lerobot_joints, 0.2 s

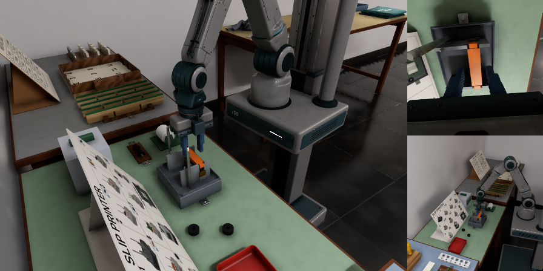R joints -4 24 7 121 -5 34 -69, 474 71 124, 1 0 -100, -99 11 -1, 38. Torso joints 494. Base. Camera 853 615 610, -51 -66 -55, -78 62 -2
{"j1.pos": -4.0, "j2.pos": 24.5, "j3.pos": 6.7, "j4.pos": 121.4, "j5.pos": -5.1, "j6.pos": 34.0, "j7.pos": -69.2, "grip.pos": 35, "t1.pos": 494.2, "forward.pos": 0.0, "left.pos": 0.0, "turn_left.pos": 0.0}

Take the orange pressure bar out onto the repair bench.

{"j1.pos": -4.4, "j2.pos": 26.7, "j3.pos": 6.4, "j4.pos": 122.0, "j5.pos": -5.6, "j6.pos": 31.3, "j7.pos": -68.6, "grip.pos": 35, "t1.pos": 494.2, "forward.pos": 0.0, "left.pos": 0.0, "turn_left.pos": 0.0}
